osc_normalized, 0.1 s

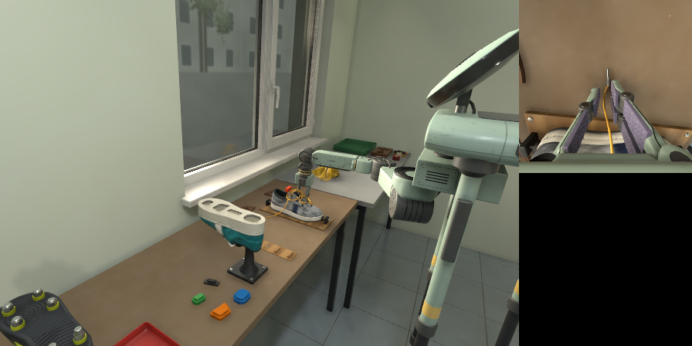R 741 -322 789, 0 1 -100, -99 -13 0, 18. Base. Camera 157 1003 1439, 51 -79 -33, -83 -55 3

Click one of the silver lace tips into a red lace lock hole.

[0.001, 0.005, -0.025, 0.008, 0.001, 0.012, 0.70, 0.000, 0.000, 0.000]
